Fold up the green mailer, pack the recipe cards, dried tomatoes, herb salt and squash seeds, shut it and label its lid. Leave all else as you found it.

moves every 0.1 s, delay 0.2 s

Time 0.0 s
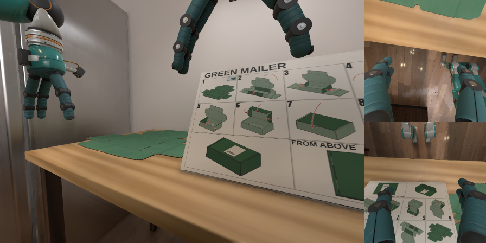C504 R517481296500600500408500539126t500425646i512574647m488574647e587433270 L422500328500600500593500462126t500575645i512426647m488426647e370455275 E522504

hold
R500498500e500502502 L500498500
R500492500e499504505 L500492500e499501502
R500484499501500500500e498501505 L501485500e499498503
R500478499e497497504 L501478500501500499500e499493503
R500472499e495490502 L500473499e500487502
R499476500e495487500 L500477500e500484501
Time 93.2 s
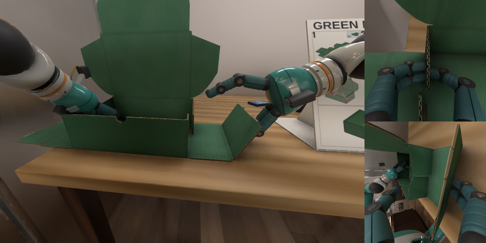C522 R524525316416550519552585509106t500438646i512563646m488561646e624496251 L445535338510572569599499487000t500510628i512494631m488495630e373467275 E508523

R489482502i500494501m500497501 L498513499
R486479502i500493502m500495501
R484478502i500492502m500493502 L498513499
R479479503i500490502m500491502
R476482503i500489502
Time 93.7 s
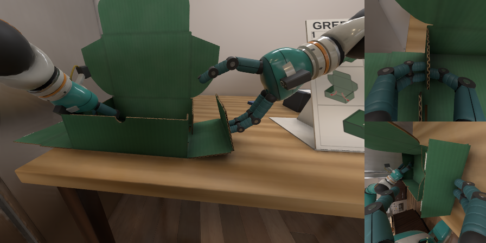C522 R520517317416551519553584508111t500438645i512566645m488567645e624492255 L445535338510571569599499487000t500510628i512494631m488495630e373467275 E508523

R474486503i500489502m500490502
R473490503i500492502m500492502
R479495502e491500512
R487498500i500500501m500499501
R501503499i500503500m500501501
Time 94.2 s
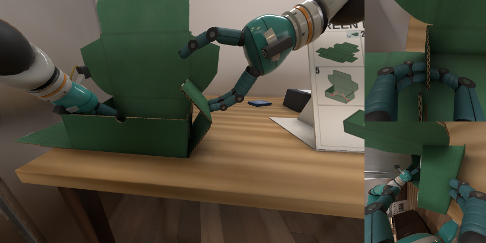C522 R510507318416551520553584509101t500438645i512555647m488557647e619488264 L445535338510572569599499487000t500510628i512494631m488495630e373467275 E508523

R513507499i500506499m500503500
R523513499i500506499m500504500
R527519498m500504499
R525525498m500504499
R521528499m500503499
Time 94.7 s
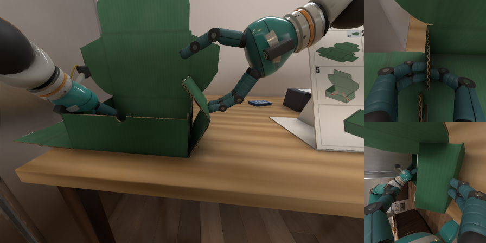C522 R513509317415550519552585509103t500438646i512558647m488557648e621489261 L445535338510572569599499487000t500510628i512494631m488495630e373467275 E508523

R515529500
R506527500m500501500
R494517502500500501500
R485507503500500502500
R482500503500500503500
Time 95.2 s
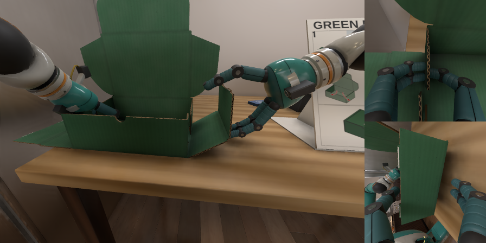C522 R523523316415549519551585509106t500438645i512561647m488561647e625495252 L445535338510572569599499487000t500510628i512494631m488495630e373467275 E508523

R484495503501499504500
R489488502501499505500
R493482502500499506500
R491480502500499506500
R488482502501499505500t500502500i500501500m500497500
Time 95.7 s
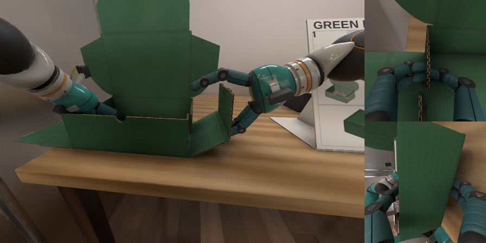C522 R515522317412543519545588510106t500438645i512561647m488561647e621499255 L445535338510572569599499487000t500510628i512494631m488495630e373467275 E508523

R486486503501499504500t500508501i500495501m500495501
R486490503500499504500t500507501m500496501
R487494503
R489497503
R492501502
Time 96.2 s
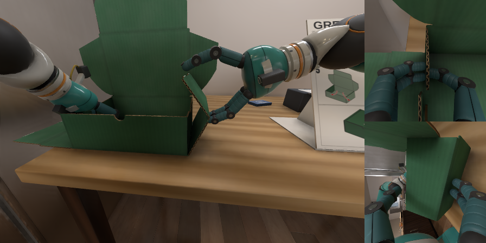C522 R509513318408535517537592512100t500443646i512561647m488559647e618501258 L445535338510572569599498487000t500510628i512494631m488495630e373467275 E508523

R495503502500501499500t500501500m500497500
R497504502500501498500t500502500i500495500m500496500
R497504502500500498500t500504500i500494500m500495500
R497504502500500499500t500505500i500493501m500494501
R497505502500500498500t500506500i500492501m500493501
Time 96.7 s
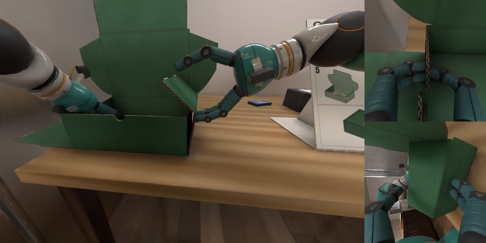C522 R506513318409537518539591511096t500446646i512560647m488558647e616500261 L445535338510572569599498487000t500510628i512494631m488495630e373467275 E508523

R496505502500500498500t500506500i500491501m500493501
R496504502500500499500t500506500i500491501m500493501
R496504502500501499500t500506499i500491500m500492500
R496504502500501498500t500507499i500491500m500492500
R497503502t500507499i500490500m500491500
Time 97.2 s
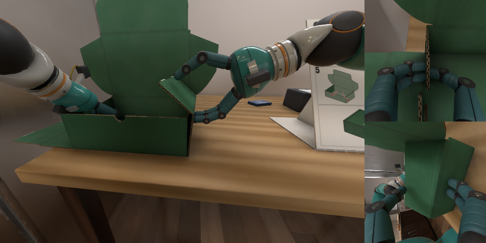C522 R506515319410540518542590511082t500453646i512553647m488552647e616499262 L445535338510572569599499487000t500510628i512494631m488495630e373467275 E508523

R497502501t500508499i500489499m500489499
Rt500509499i500488499m500488499
Rt500511498i500485499m500486499
Rt500511497i500485499m500486499
Rt500508496i500486499m500487499
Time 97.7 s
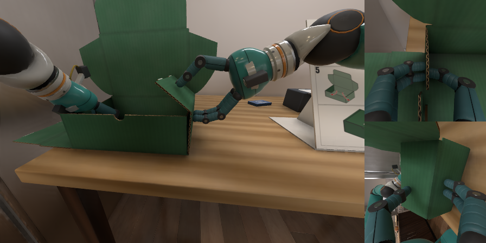C522 R506516319412543519545589510063t500464645i512545646m488544646e616497263 L445535338510572569599499487000t500510628i512494631m488495630e373467275 E508523

Rt500506496i500489499m500489499
Rt500483501i500507498m500507498
Rt500482502i500511498m500511498
Ri500513497m500513498
Ri500509498
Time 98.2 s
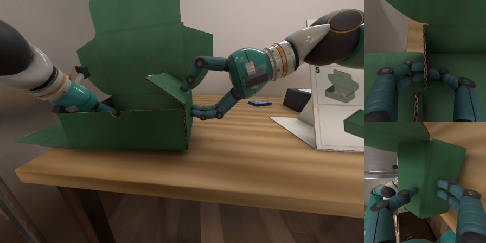C522 R505516319411542519545589511042t500473641i512533645m488533645e616498263 L445535338510571569599499487000t500510628i512493631m488495630e373467275 E508523

Ri500502500m500501500
Ri500498501m500498501
R499502501499500498500t500502498i500495500m500496500
R498504502499501493500t500507499i500491499m500492499e499485509
R495505502498502488500t500515497i500486498m500487498
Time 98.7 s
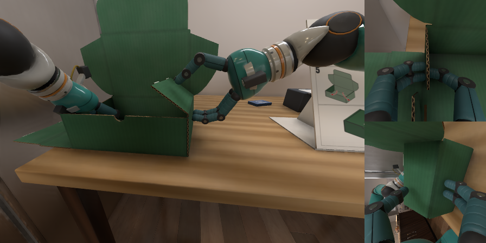C522 R505516319411542519544589511070t500458643i512545643m488544644e615498263 L445535338510571569599499487000t500510628i512494631m488495630e373467275 E508523

R493505502498502486500t500524494i500480496m500480496
R492506501498503484500t500521493i500483496
R490507501497503482500t500512495i500488497m500488497 L498513499
R489507503498503480500t500500499i500496498m500496498
R489509504499504479500t500493502i500500499m500500499 L499510499
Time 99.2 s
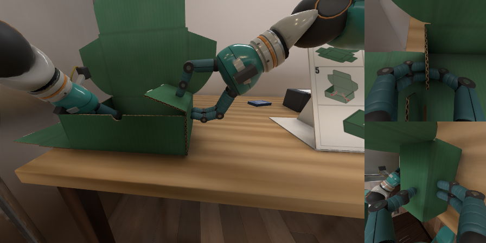C522 R503519319423561520563578506034t500478638i512529641m488529641e613488270 L445536338509571570599499487000t500510628i512493631m488495630e373468275 E508523

R489511506500504478500t500487503i500503500m500503500 L499511499
R489513508502504477500t500486503i500505501m500505501 L499512499
R491515509504505477500t500489503i500506502m500507502 L499513499
R493515508505505479500t500495501i500505501
R496516507504504483500t500500501
